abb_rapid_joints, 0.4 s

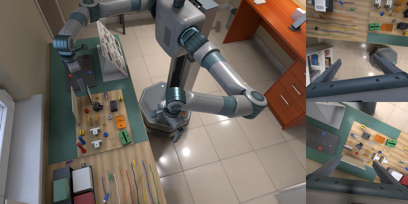R joints 97 1 -84 59 -87 99 -122, 702 57 1082, 0 -1 -100, 0 100 -1, 128. L joints 144 84 -128 114 101 -102 29, 432 535 1088, 0 0 -100, 0 -100 0, 128. Torso joints 715. Base. Camera 725 821 1928, -31 -45 -84, -87 50 5
T_ROB_R: MoveAbsJ [97.3,0.9,-83.8,58.6,-87.0,99.1,-121.7], vmax, fine, tool0;
T_ROB_R: g_MoveTo 128.0;
T_ROB_L: MoveAbsJ [143.8,84.4,-128.0,114.3,100.7,-102.1,29.4], vmax, fine, tool0;
T_ROB_L: g_MoveTo 128.0;
Set_torso [715.5];
Set_base [0.0,0.0,0.0];

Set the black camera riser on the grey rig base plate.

T_ROB_R: MoveAbsJ [97.2,1.4,-83.8,58.8,-87.0,99.0,-121.9], vmax, fine, tool0;
T_ROB_L: MoveAbsJ [143.6,83.7,-128.1,114.5,100.9,-101.8,30.0], vmax, fine, tool0;
Set_base [-4.0,22.4,5.1];
